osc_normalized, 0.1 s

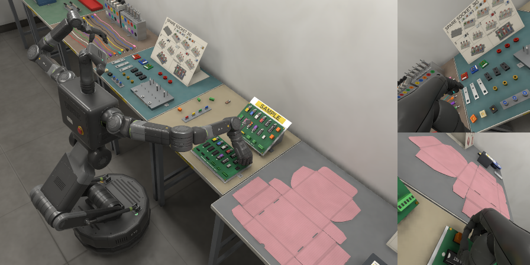R 444 -670 33, 2 -2 -100, -14 -99 2, 0, tips 17 41 105, 20 52 106, 7 43 74, -10 40 66, -21 39 60. L 358 434 236, 0 0 -100, -100 0 0, 96, tips 15 12 123, 21 -106 124, 4 -106 125, -13 -107 122, -28 -104 102. Base. Camera -559 -1250 1346, 53 47 -70, 70 -71 5

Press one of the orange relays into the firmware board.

[0.010, 0.008, 0.056, 0.002, 0.006, 0.009, 0.85, 0.000, -0.012, 0.006, 0.000, 0.013, 0.006, 0.000, 0.000, 0.000, 0.000, 0.000, 0.000, 0.000, 0.000, 0.000, 0.008, -0.008, 0.000, 0.003, 0.003, 0.000, -1.00, 0.000, 0.000, 0.000, 0.000, 0.000, 0.000, 0.000, 0.000, 0.000, 0.000, 0.000, 0.000, 0.000, 0.000, 0.000, 0.000, 0.001, 0.002]
